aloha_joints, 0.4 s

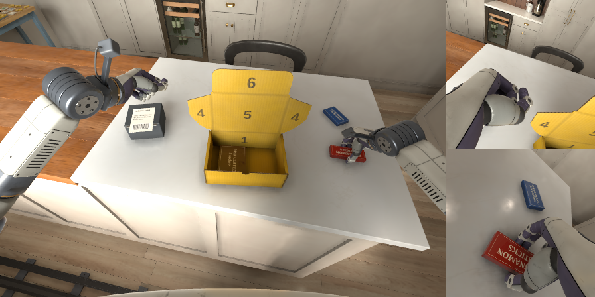R joints 16 55 -21 97 37 -62 35, 560 -426 15, 0 0 -100, 98 -22 0, 49, tips 15 12 125, 23 76 126, 6 76 125, -10 41 66, -22 39 60. L joints 37 46 -29 119 46 -62 83, 586 148 240, 24 -73 -64, -95 -31 0, 0, tips 34 -64 103, 21 -42 63, 5 -40 64, -10 -38 59, -22 -37 54. Torso joints 928. Base. Head 0 52. Camera 125 0 592, 62 0 -79, 0 -100 0
[0.653, 0.806, -0.512, 2.070, 0.810, -1.085, 1.448, 0.00, 0.034, -0.064, 0.103, 0.021, -0.042, 0.063, 0.005, -0.040, 0.064, -0.010, -0.038, 0.059, -0.022, -0.037, 0.054, 0.287, 0.964, -0.361, 1.699, 0.644, -1.075, 0.611, 0.51, 0.015, 0.012, 0.125, 0.023, 0.076, 0.126, 0.006, 0.076, 0.125, -0.010, 0.041, 0.066, -0.022, 0.039, 0.060, 0.928, 0.000, 0.000, 0.000, -0.001, 0.908]

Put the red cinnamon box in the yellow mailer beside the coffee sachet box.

[0.653, 0.805, -0.513, 2.069, 0.810, -1.085, 1.448, 0.00, 0.034, -0.066, 0.103, 0.021, -0.041, 0.063, 0.005, -0.040, 0.064, -0.011, -0.038, 0.059, -0.022, -0.037, 0.054, 0.288, 0.963, -0.362, 1.698, 0.645, -1.075, 0.610, 0.29, 0.015, 0.015, 0.125, 0.023, 0.066, 0.126, 0.006, 0.068, 0.125, -0.010, 0.041, 0.066, -0.021, 0.039, 0.059, 0.928, 0.000, 0.000, 0.000, -0.001, 0.907]
